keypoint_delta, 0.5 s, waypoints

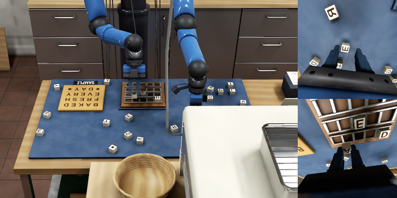R -59 1119 1606, 0 95 -31, 100 0 2, 23. L 198 1137 1470, 0 100 1, 8 -1 100, 44. Base. Camera 1203, 0 58 81, 100 -1 0

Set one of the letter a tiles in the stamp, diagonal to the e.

R506501507522499502477499501 L504501495501500499501500499 B500500500
